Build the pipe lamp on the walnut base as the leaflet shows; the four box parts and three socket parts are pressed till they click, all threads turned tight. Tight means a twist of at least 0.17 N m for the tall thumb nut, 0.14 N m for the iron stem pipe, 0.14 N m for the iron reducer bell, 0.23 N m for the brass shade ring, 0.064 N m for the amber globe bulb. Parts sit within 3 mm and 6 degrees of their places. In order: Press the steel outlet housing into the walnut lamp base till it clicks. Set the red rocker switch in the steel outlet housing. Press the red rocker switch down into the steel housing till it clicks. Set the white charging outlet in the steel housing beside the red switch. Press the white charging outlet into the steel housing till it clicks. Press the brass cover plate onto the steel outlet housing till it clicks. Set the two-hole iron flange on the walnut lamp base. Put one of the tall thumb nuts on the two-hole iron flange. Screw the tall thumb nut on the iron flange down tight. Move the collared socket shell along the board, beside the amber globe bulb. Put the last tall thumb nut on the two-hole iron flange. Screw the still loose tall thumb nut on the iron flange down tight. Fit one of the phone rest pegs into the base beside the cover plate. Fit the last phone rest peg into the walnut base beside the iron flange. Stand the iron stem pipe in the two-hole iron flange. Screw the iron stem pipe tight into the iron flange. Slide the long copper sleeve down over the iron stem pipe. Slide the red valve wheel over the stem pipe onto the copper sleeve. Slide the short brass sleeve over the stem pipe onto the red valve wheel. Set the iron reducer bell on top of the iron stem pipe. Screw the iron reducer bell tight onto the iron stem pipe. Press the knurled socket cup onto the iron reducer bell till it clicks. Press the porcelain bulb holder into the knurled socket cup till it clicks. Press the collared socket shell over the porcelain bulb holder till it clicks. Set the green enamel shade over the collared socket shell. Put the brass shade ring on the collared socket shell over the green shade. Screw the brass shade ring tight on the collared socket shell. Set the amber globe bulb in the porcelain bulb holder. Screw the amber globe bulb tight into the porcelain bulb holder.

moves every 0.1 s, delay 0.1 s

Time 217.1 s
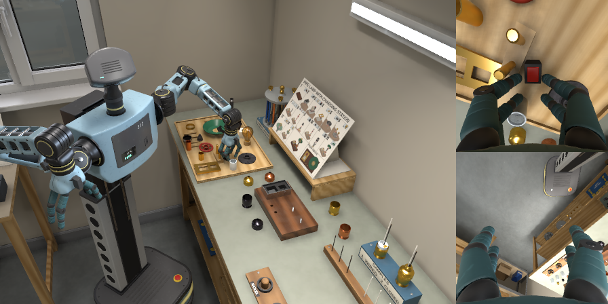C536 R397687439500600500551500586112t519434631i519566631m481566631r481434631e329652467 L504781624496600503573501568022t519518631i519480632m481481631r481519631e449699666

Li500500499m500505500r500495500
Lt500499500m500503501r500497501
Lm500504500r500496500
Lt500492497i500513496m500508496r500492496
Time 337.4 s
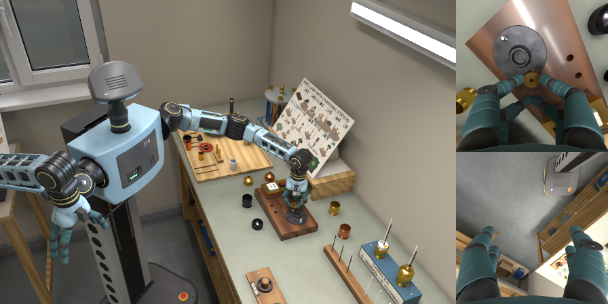C536 R409687411500600500550500586112t519434631i519566631m481566631r481434631e340653438 L570775536500600500404500527019t519517631i519482631m481494626r481506627e509713583

hold
L499499501500497500500t500489496i500518493m500507497r500493497
L498499501500492500500t500496499i500506498m500502499r500498499
L496499501500479500500t500501500i500499500m500499500r500501500
L493499501500464500500t500503500i500497500m500497500r500503500
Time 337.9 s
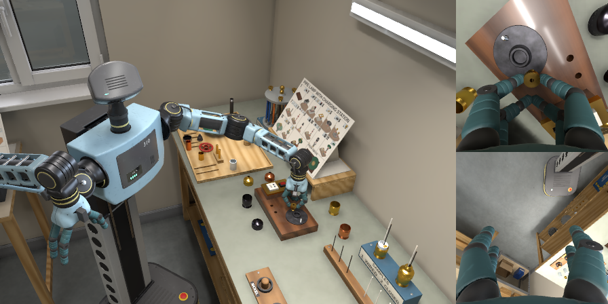C536 R409687411500600500550500586112t519434631i519566631m481566631r481434631e340653438 L570775536500600500403500525019t519518631i519482631m481494627r481506627e509713583

L491500500500449500500t500504500i500496500m500496500r500504500
L489500499500438500500
L489500497500432500500m500496501r500504501e497507504
L489499495500429500500m500492503r500508503e497509501
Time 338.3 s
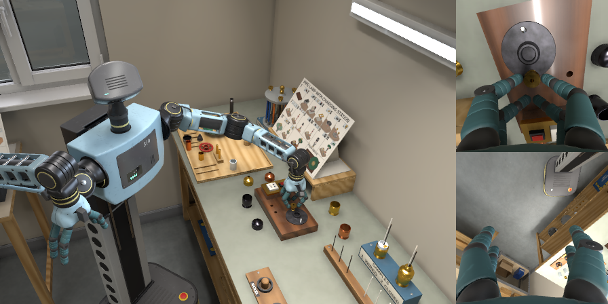C536 R409687411500600500550500586112t519434631i519566631m481566631r481434631e340653438 L568775536500600500403500475027t519522631i519478631m481490627r481510627e509714585

L491499493500428500500m500491503r500509503
L493499491500427500500m500491503r500509503
L495500490500427500500
L497499489500428500500m500496501r500504501
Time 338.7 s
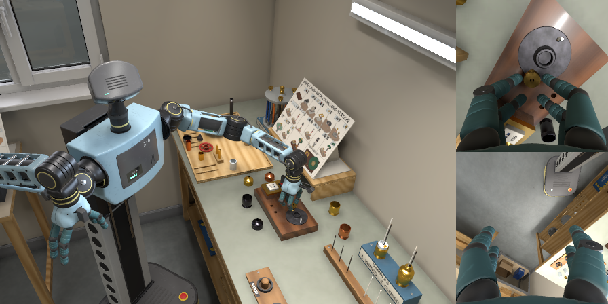C536 R409687411500600500550500586112t519434631i519566631m481566631r481434631e340652438 L565774534500600500452500412029t519522631i519477631m481482630r481518630e508717586

L499499489500428500500
L501499489500428500500
L503500490500428500500
L506499492500428500500r500501500
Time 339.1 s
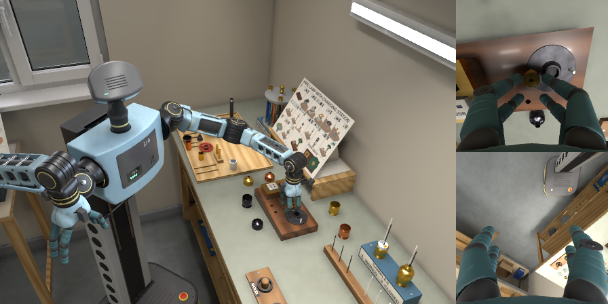C536 R409687411500600500550500586112t519434631i519566631m481566631r481434631e340652438 L564774530500600500532500405029t519522631i519477631m481479631r481521631e508718582

L507499493500428500500
L509499495500428500500
L510499497500428500500
L510499499500428500500
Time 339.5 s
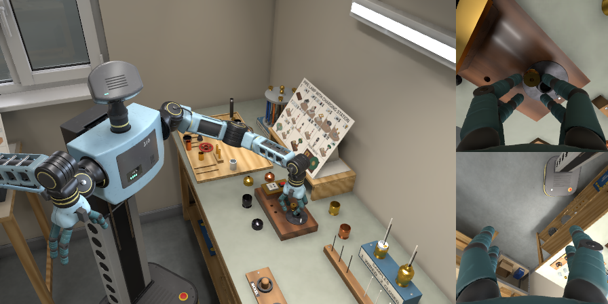C536 R409687411500600500550500586112t519434631i519566631m481566631r481434631e340652438 L567774528500600500591500459029t519522631i519477631m481478631r481522631e508719577

L510499502501428500500
L510500504501428500500
L509499506501428499500e499503490
L508500508500428499500
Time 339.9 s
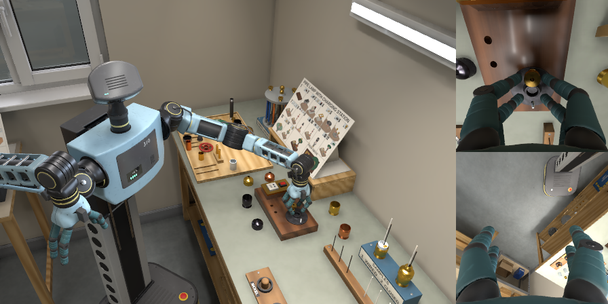C536 R409687411500600500550500586112t519434631i519566631m481566631r481434631e340652438 L571774528500600500587500549029t519522631i519477631m481478631r481522631e508719572

L506500510500428499500
L504499511500428500500
L501499512500428500500
L499499512500430500500
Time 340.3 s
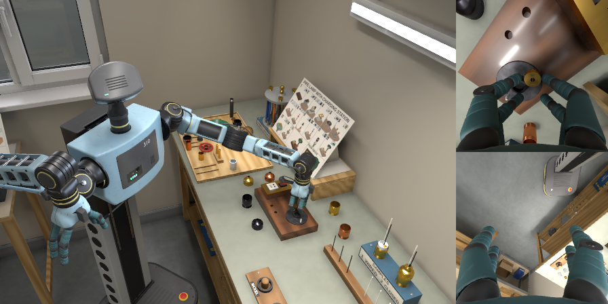C536 R409687411500600500550500586112t519434631i519566631m481566631r481434631e340653438 L573774531500600500523500597029t519522631i519477631m481478631r481522631e508720572

L498500511500440500500
L498499508500453500500
L498499505500471500500
hold
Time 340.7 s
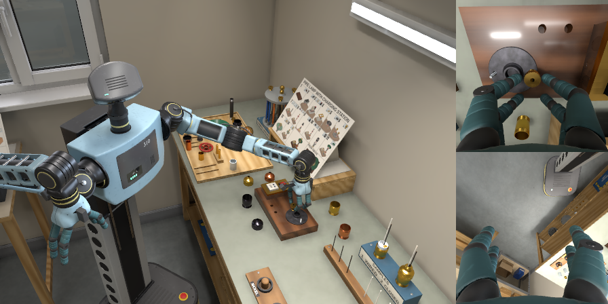C536 R409687411500600500550500586112t519434631i519566631m481566631r481434631e340653438 L573774534500600500463500593029t519522631i519477631m481478631r481522631e507722573

hold
hold
hold
L499500500500505500500t500495500i500505500m500504500r500496500
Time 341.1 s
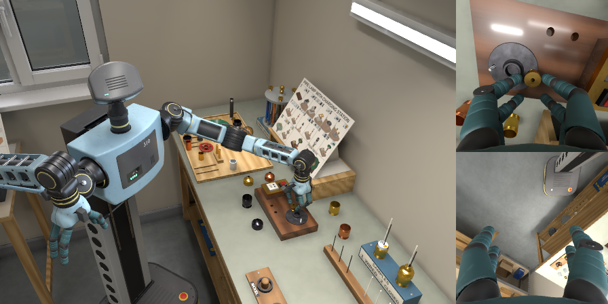C536 R409687411500600500550500586112t519434631i519566631m481566631r481434631e340653438 L573774534500600500452500588029t519522631i519477631m481478631r481522631e507722574

L500500499500513500500
L501499497500527500500t500495500i500505500r500496500
L501499495500540500500t499500500i500505500m500504501r500496501
L500499492500553500500i500501499m500504500r500496500
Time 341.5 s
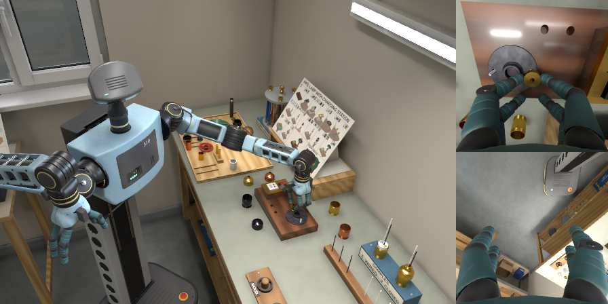C536 R409687411500600500550500586112t519434631i519566631m481566631r481434631e340653438 L573774533500600500475500597023t519519632i519480632m481482631r481518631e508721573

L499500490500563500500t500495499i500507498m500504499r500496499
L497500490500568500500t500488496i500515494m500511495r500488495
L494500491500571500500t500483493i500522490m500518491r500482491
L492499492499571500500t500483493i500523490m500517491r500483491
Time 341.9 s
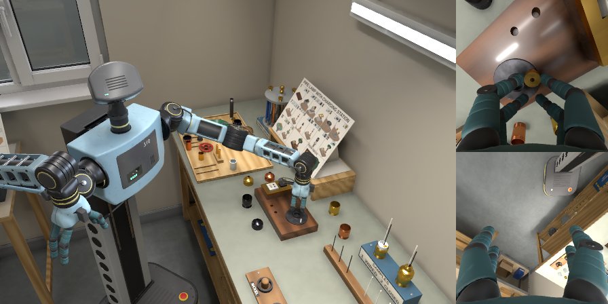C536 R409687411500600500550500586112t519434631i519566631m481566631r481434631e340653438 L573774530500600500547500588019t519518631i519482631m481492627r481508628e508719572

L491499493500571500500i500524490m500512494r500488494e499501502
L489499494500571500500m500510496r500490496
L488499496500571500500
L488499499500571500500
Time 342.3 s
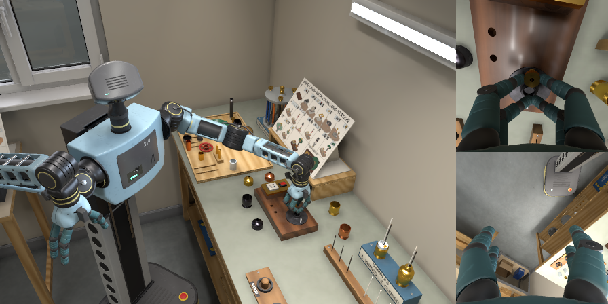C536 R409687411500600500550500586112t519434631i519566631m481566631r481434631e340653438 L570774528500600500593499536018t519517631i519483631m481494627r481506627e508720573

L488499501500571500500
L488499504500572500500
L489499506500572500500
L490499508500572501500
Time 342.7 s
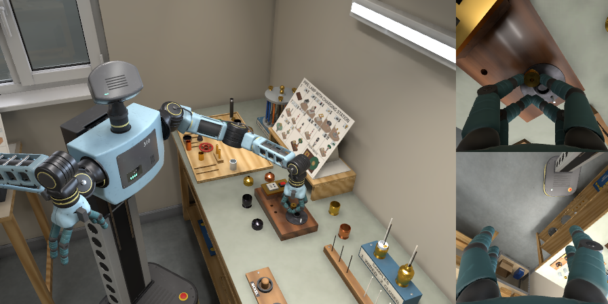C536 R409687411500600500550500586112t519434631i519566631m481566631r481434631e340653438 L567774528501600500590499456018t519517631i519482631m481494627r481506627e508719577

L492499510500571501500
L494499511500571500500
L496499512500571500500
L498499512500571500500
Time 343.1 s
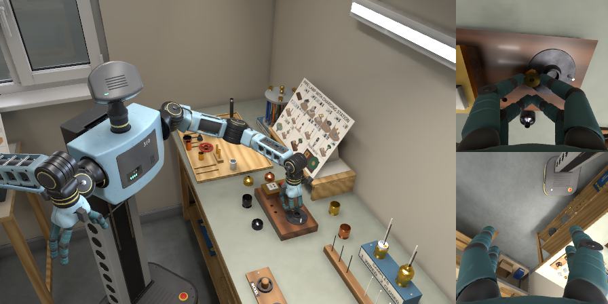C536 R409687411500600500550500586112t519434631i519566631m481566631r481434631e340652438 L564775531500600500520500402018t519517631i519483631m481494627r481506627e508718584

L500499512500571500500
L503499512500571500500
L505499511500572500500
L507499509500572500500
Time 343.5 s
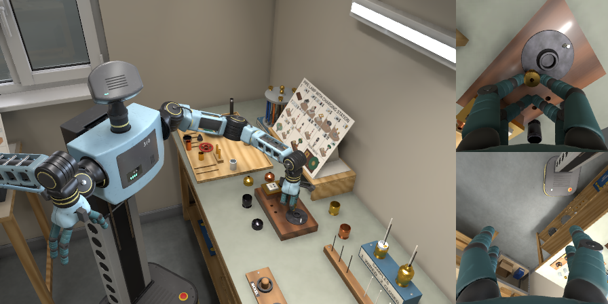C536 R409687411500600500550500586112t519434631i519566631m481566631r481434631e340652438 L565775535500600500442500418018t519517631i519483631m481494627r481506627e508716586

L509499507500572500500
L510499505500571500500
L510499503500569500500
L509499502500560500500
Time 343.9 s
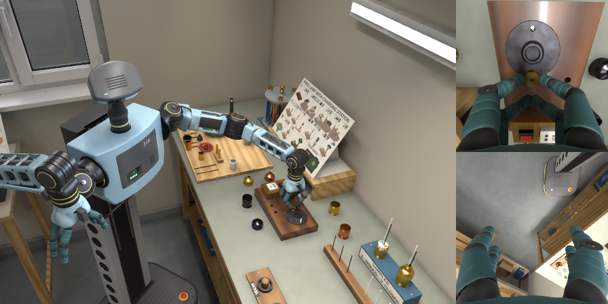C536 R409687411500600500550500586112t519434631i519566631m481566631r481434631e340652438 L568775537500600500401500486018t519517631i519483631m481494627r481506627e509714585

L507499500500547500500
L504499500500529500500
hold
hold
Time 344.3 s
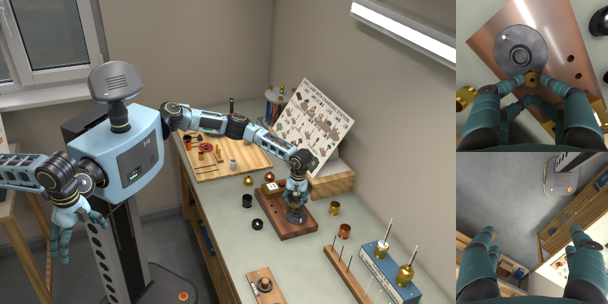C536 R409687411500600500550500586112t519434631i519566631m481566631r481434631e340652438 L570775537500600500404500528018t519517631i519483631m481494627r481506627e509713583

hold
hold
L499499501500497500500t500488496i499518493m500507496r500493496
L498499501500491500500t500496499i500506498m500503499r500497499
L496499501500479500500t500501500i500499500m500499500r500501500
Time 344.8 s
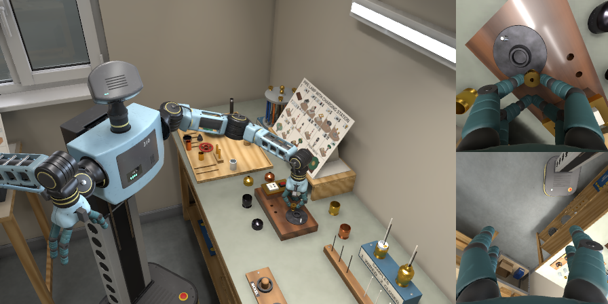C536 R409687411500600500550500586112t519434631i519566631m481566631r481434631e340652438 L570775537500600500404500527019t519517631i519483631m481494627r481506627e509713583

L493499501500465500500t500503500i500497500m500497500r500503500e497506505
L491500500500449500500t500504500i500495500m500495500r500505500
L489500499500438500500
L489500497500431500500
